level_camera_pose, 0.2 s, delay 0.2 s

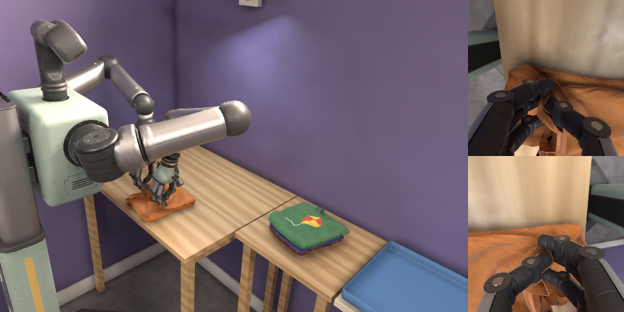R -220 722 1112, -18 98 -5, -70 -17 -69, 0, tips 0 -3 143, 23 0 144, 0 14 149, -23 0 144. L -315 722 1217, -7 98 -17, 72 17 67, 0, tips 0 6 144, 23 0 144, 0 -12 148, -23 -1 144. Base. Camera 788, 3 43 90, 100 -6 0
R445681528482598495430483431000t500500500i500500500m500500500r500500500 L421680554493598483572517567000t500500500i500500500m500500500r500500500 B500500500

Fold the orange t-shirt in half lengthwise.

R444684527483598495429485431000t500509496i500501500m500486495r500501500 L420682553494598483572515567000t500490495m500513495r500502499
